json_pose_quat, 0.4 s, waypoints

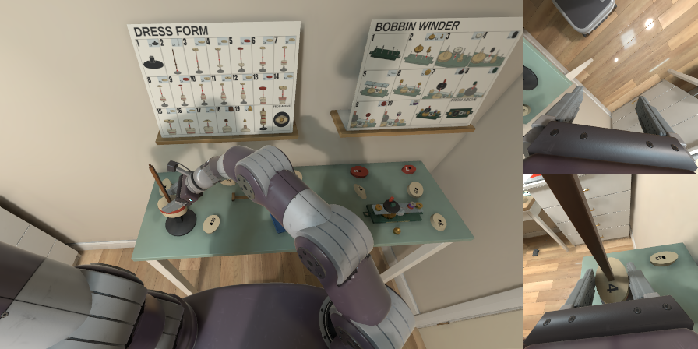R 434 287 152, -5 79 -61, 100 6 -1, 57. L 111 482 251, 0 4 -100, -66 75 2, 94. Base. Camera 17 -1 784, 63 -3 -77, -4 -100 0
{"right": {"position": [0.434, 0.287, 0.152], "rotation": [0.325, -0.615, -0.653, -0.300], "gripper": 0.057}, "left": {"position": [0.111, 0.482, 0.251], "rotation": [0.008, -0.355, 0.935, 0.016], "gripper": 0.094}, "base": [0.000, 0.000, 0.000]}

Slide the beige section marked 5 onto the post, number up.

{"right": {"position": [0.435, 0.287, 0.151], "rotation": [0.324, -0.615, -0.653, -0.299], "gripper": 0.075}}
